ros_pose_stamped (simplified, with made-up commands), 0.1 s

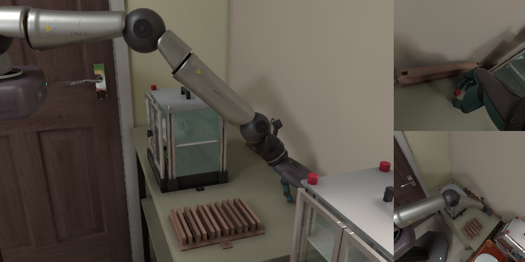R 765 -219 18, 12 12 -98, 71 -71 0, 28, tips 15 25 124, 21 69 125, 4 68 125, -13 69 122, -28 70 109. Base. Camera 282 -883 506, 27 90 -35, 96 -30 -1
pose: {position: {x: 0.7652, y: -0.2194, z: 0.0177}, orientation: {x: -0.921, y: -0.381, z: -0.080, w: 0.033}}
gripper: {position: 0.0281}
thumb: {thumb_x: 0.0145, thumb_y: 0.0253, thumb_z: 0.1240}
index: {index_x: 0.0214, index_y: 0.0686, index_z: 0.1250}
middle: {middle_x: 0.0037, middle_y: 0.0683, middle_z: 0.1250}
ring: {ring_x: -0.0127, ring_y: 0.0690, ring_z: 0.1217}
little: {little_x: -0.0279, little_y: 0.0703, little_z: 0.1090}
base: {forward: 0.0000, left: 0.0000, turn_left: 0.000}

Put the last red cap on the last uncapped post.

pose: {position: {x: 0.7651, y: -0.2194, z: 0.0177}, orientation: {x: -0.921, y: -0.381, z: -0.080, w: 0.033}}
gripper: {position: 0.0203}
thumb: {thumb_x: 0.0145, thumb_y: 0.0293, thumb_z: 0.1240}
index: {index_x: 0.0214, index_y: 0.0646, index_z: 0.1250}
middle: {middle_x: 0.0037, middle_y: 0.0643, middle_z: 0.1250}
ring: {ring_x: -0.0127, ring_y: 0.0640, ring_z: 0.1217}
little: {little_x: -0.0279, little_y: 0.0653, little_z: 0.1090}
base: {forward: -0.0002, left: 0.0001, turn_left: 0.000}
